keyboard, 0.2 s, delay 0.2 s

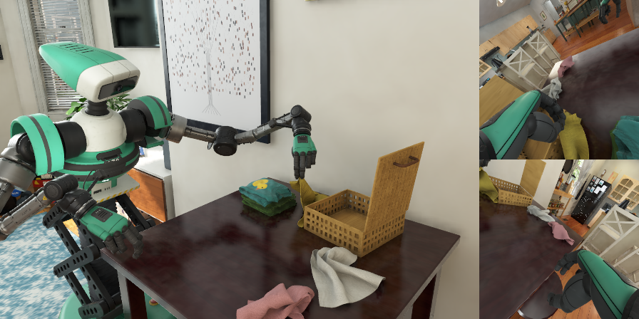R -295 505 815, 20 97 11, 90 -13 -42, 43, tips 15 18 125, 24 76 125, 6 76 126, -10 41 66, -22 39 60. L 186 455 1176, 0 99 -15, 7 15 99, 0, tips 16 -46 121, 23 -54 123, 6 -57 123, -10 -43 56, -22 -41 51. Camera 1352, -1 32 95, 100 3 0

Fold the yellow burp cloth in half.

R> d3 r7 w1 i3 l1 L> a3 r30 s4 k3 q4
